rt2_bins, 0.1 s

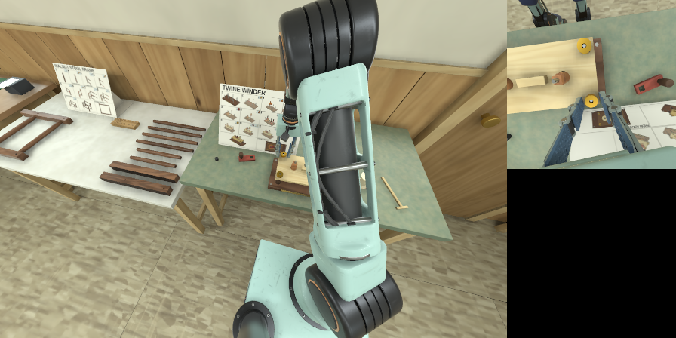R 504 158 108, -1 -1 -100, -19 98 -1, 37. Base. Camera -11 154 691, 55 16 -82, 27 -96 0

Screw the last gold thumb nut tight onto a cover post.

0 128 128 128 128 128 173 186 128 128 128
